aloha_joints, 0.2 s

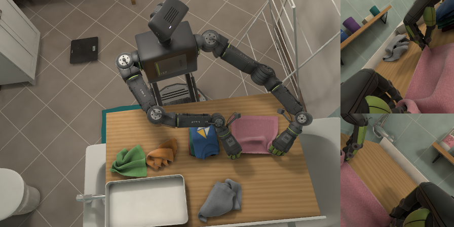R joints 81 -11 -93 63 29 -62 76, 588 202 882, 30 9 -95, 91 26 31, 0, tips 15 46 124, 22 53 126, 5 44 122, -13 47 122, -28 49 109. L joints 66 44 -43 38 110 -77 -77, 615 381 881, 16 -26 -95, -51 80 -31, 0, tips 18 -42 123, 20 -59 125, 2 -51 127, -13 -48 122, -27 -49 110. Torso joints 358. Base. Camera 849 -59 2248, -39 -1 -92, 24 96 -11
[1.147, 0.774, -0.755, 0.660, 1.912, -1.352, -1.344, 0.00, 0.018, -0.042, 0.123, 0.020, -0.059, 0.125, 0.002, -0.051, 0.127, -0.013, -0.048, 0.122, -0.027, -0.049, 0.110, 1.409, -0.198, -1.626, 1.106, 0.509, -1.078, 1.327, 0.00, 0.015, 0.046, 0.124, 0.022, 0.053, 0.126, 0.005, 0.044, 0.122, -0.013, 0.047, 0.122, -0.028, 0.049, 0.109, 0.358, 0.000, 0.000, 0.000]

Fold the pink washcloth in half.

[1.140, 0.746, -0.722, 0.612, 1.934, -1.317, -1.374, 0.00, 0.021, -0.076, 0.104, 0.020, -0.041, 0.117, 0.005, -0.036, 0.119, -0.013, -0.048, 0.122, -0.027, -0.049, 0.110, 1.397, -0.185, -1.642, 1.101, 0.432, -1.043, 1.366, 0.00, 0.020, 0.081, 0.102, 0.018, 0.026, 0.113, 0.005, 0.038, 0.119, -0.013, 0.047, 0.122, -0.028, 0.049, 0.109, 0.358, 0.000, 0.000, 0.001]
